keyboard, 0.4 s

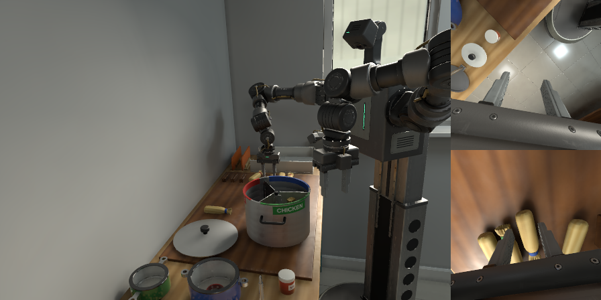R 171 633 1482, 0 100 0, -95 0 31, 41. L 269 395 782, 0 100 0, 96 0 26, 54. Base. Camera 709, -3 31 95, 100 9 0

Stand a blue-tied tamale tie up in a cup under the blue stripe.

R> a1 f31 q1
